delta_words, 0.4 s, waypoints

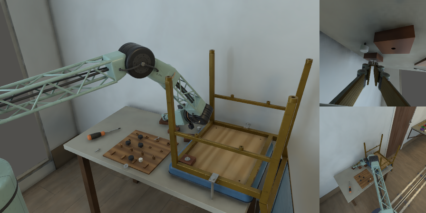R -3 753 1388, -54 41 73, -80 1 -60, 9. Base. Camera 803, -2 44 90, 100 6 0

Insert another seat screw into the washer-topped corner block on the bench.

R right 0 open 12 B500500500
